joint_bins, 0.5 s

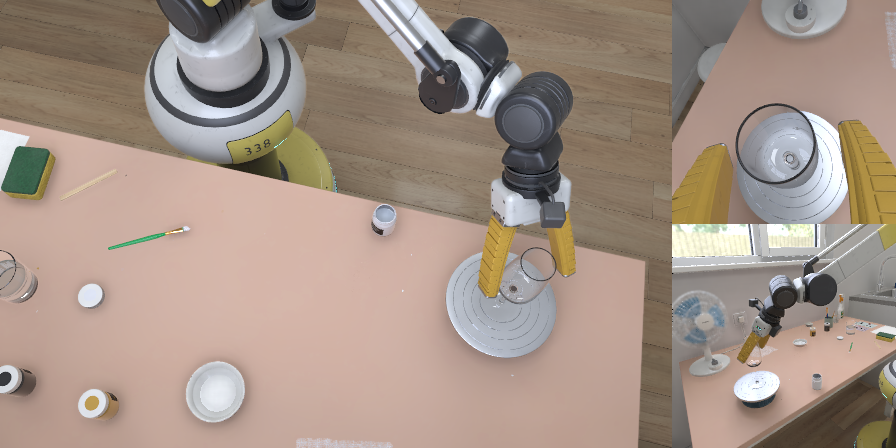R joints -20 26 120 -22 64 -138, 695 150 194, 53 -16 -83, -29 -96 0, 92. Torso joints 10. Camera 751 -205 971, -33 21 -92, 54 84 0

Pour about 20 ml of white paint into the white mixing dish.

117 105 121 122 133 141 176 128
